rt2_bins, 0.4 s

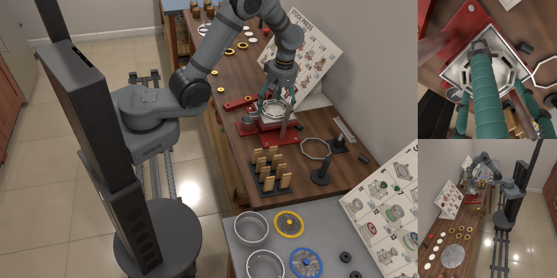R 529 -158 884, 0 1 -100, 90 -45 0, 106. Base. Camera -219 -708 1648, 42 55 -72, 79 -62 -1

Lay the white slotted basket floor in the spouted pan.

0 127 127 121 127 128 128 59 128 128 128
